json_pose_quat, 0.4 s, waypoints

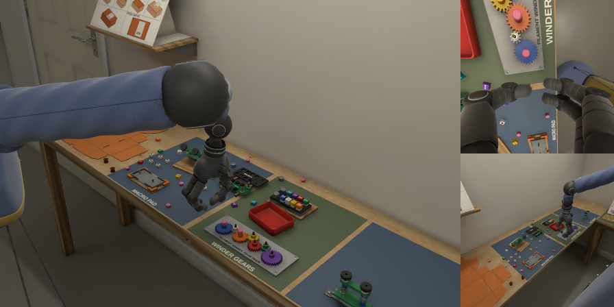R 656 -232 873, -12 4 -99, -98 -19 11, 17, tips 0 -21 158, 15 19 160, -15 19 160. Base. Camera 223 -1321 1699, 37 79 -49, 91 -42 1
{"arm": {"position": [0.656, -0.232, 0.873], "rotation": [0.024, 0.768, -0.638, -0.059], "gripper": 0.017, "thumb": [0.000, -0.021, 0.158], "index": [0.015, 0.019, 0.160], "middle": [-0.015, 0.019, 0.160]}, "base": [0.000, 0.000, 0.000]}

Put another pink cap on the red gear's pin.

{"arm": {"position": [0.581, -0.099, 0.844], "rotation": [0.002, 0.758, -0.652, -0.001]}, "base": [0.000, 0.000, -0.001]}
